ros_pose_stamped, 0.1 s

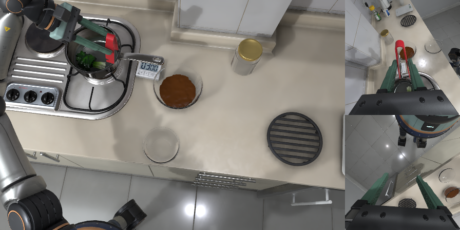R 330 -116 285, 0 0 -100, 0 100 0, 80. L 432 463 289, 55 -49 -68, -78 -58 -21, 29. Camera 305 39 976, 19 24 -95, 79 -62 0
right_pose: {position: {x: 0.3301, y: -0.1163, z: 0.2849}, orientation: {x: 0.000, y: -1.000, z: 0.000, w: 0.000}}
right_gripper: {position: 0.0800}
left_pose: {position: {x: 0.4320, y: 0.4627, z: 0.2891}, orientation: {x: 0.799, y: -0.447, z: 0.393, w: 0.089}}
left_gripper: {position: 0.0294}

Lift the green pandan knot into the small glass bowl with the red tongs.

right_pose: {position: {x: 0.3302, y: -0.1164, z: 0.2848}, orientation: {x: 0.000, y: -1.000, z: 0.000, w: 0.000}}
left_pose: {position: {x: 0.4113, y: 0.5059, z: 0.2775}, orientation: {x: 0.800, y: -0.414, z: 0.416, w: 0.125}}
left_gripper: {position: 0.0288}
